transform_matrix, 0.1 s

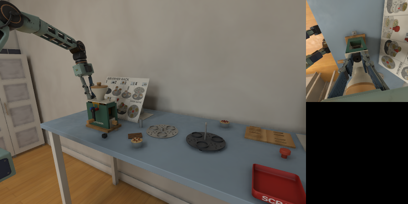R 578 74 190, 0 -25 -97, 100 3 -1, 25. Base. Camera -81 -690 373, 86 45 -25, 46 -89 -2
matrix: -0.027 1.000 0.001 0.578 0.969 0.026 -0.246 0.074 -0.246 -0.006 -0.969 0.190; gripper: 0.025
base: 0.000 0.000 0.000

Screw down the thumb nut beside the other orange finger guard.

matrix: 0.459 0.879 -0.131 0.582 0.852 -0.477 -0.216 0.073 -0.252 -0.012 -0.968 0.189; gripper: 0.015
